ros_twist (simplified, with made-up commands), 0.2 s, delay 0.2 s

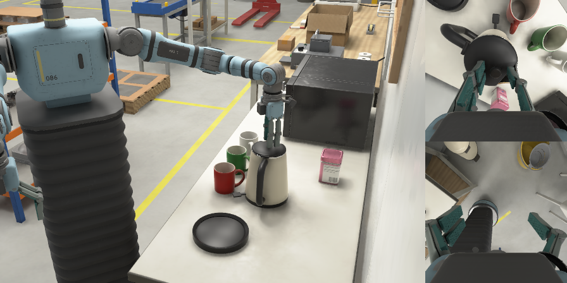R 553 -211 326, 0 0 -100, 0 -100 0, 120. L 293 612 230, 0 0 -100, -99 13 0, 45. Camera 1450 -114 930, -81 36 -46, 41 91 -1

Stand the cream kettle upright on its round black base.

right_twist: {linear: {x: 0.000, y: 0.000, z: 0.000}, angular: {x: 0.00, y: 0.00, z: 0.00}}
right_gripper: {position: 0.120}
left_twist: {linear: {x: 0.035, y: -0.033, z: 0.037}, angular: {x: 0.00, y: 0.00, z: 0.85}}
left_gripper: {position: 0.060}
